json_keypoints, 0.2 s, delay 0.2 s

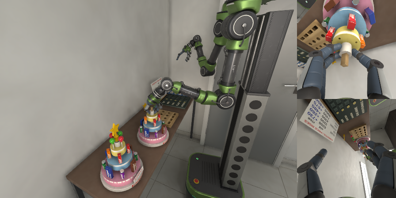R 409 -439 1262, 31 53 -79, -87 50 0, 100, tips 0 -59 146, 12 58 147, -12 58 147. L 509 278 1032, 25 -27 -93, 71 71 -1, 20, tips 0 19 145, 12 -19 146, -12 -18 146. Base. Camera 230 1056 1514, 32 -85 -42, -94 -34 -5
{"right": {"points": [372.3, -503.2, 1356.8, 460.9, -468.9, 1262.2, 357.2, -409.2, 1262.4], "thumb": [0.0, -58.9, 145.7], "index": [11.5, 57.9, 146.7], "middle": [-11.5, 57.9, 146.7]}, "left": {"points": [478.9, 309.8, 1144.0, 522.8, 292.2, 1031.9, 494.5, 263.7, 1032.4], "thumb": [0.0, 18.7, 144.8], "index": [11.5, -19.5, 146.3], "middle": [-11.5, -17.5, 146.4]}, "base": [0.0, 0.0, 0.000]}

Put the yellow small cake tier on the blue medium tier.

{"right": {"points": [374.8, -506.2, 1331.2, 467.8, -457.2, 1247.9, 363.6, -397.7, 1253.1], "thumb": [0.0, -59.5, 145.7], "index": [11.5, 57.5, 147.0], "middle": [-11.5, 57.6, 147.0]}, "left": {"points": [479.1, 310.1, 1143.6, 524.3, 293.9, 1031.5, 493.3, 262.8, 1032.1], "thumb": [0.0, 21.6, 145.0], "index": [11.5, -22.3, 146.4], "middle": [-11.5, -20.0, 146.6]}, "base": [0.1, 0.1, 0.000]}
